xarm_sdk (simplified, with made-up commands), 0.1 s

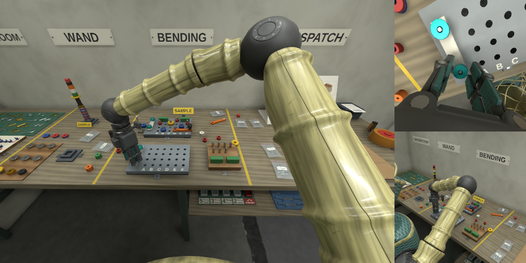R 551 343 842, 0 0 -100, -55 -83 0, 35. Base. Head 7 37. Camera 136 10 1321, 79 10 -60, 12 -99 0
arm.set_servo_cartesian([551.2, 343.1, 841.8, -179.8, -0.1, -33.7])
arm.set_gripper_position(269)
base.move(0.0, 0.0, 0.0)
head.move(6.9, 36.9)

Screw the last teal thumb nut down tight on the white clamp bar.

arm.set_servo_cartesian([551.2, 343.6, 841.3, -179.6, -0.4, -7.3])
